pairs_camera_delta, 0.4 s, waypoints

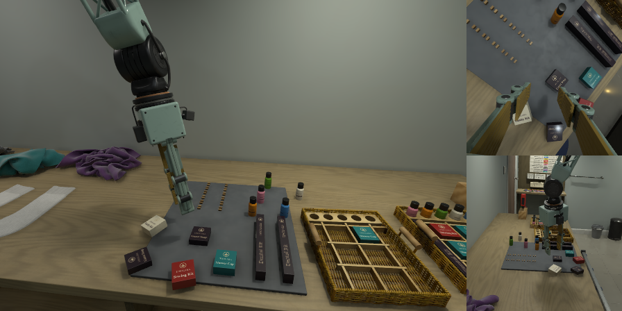R -132 112 598, 19 94 28, 44 17 -88, 61. Base. Camera 442, 2 -92 -39

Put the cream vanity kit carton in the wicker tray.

position x=-90 y=+24 z=+16 rotation rx=+0.0 ry=-21.1 rz=-7.1
